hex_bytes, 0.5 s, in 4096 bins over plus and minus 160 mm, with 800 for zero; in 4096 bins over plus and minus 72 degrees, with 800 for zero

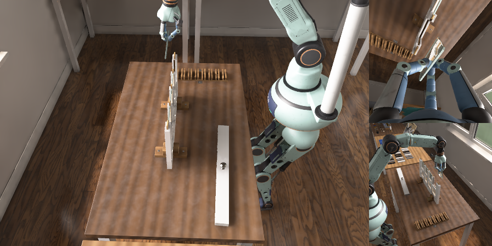R -75 722 1194, -11 99 -1, -99 -11 2, 0, tips 0 -10 146, 5 5 146, -6 5 146. Base. Camera 1097, 0 72 69, 100 0 0

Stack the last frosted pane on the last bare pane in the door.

92A6E98C38B57EF82CD31800800800800800800800800800800800800
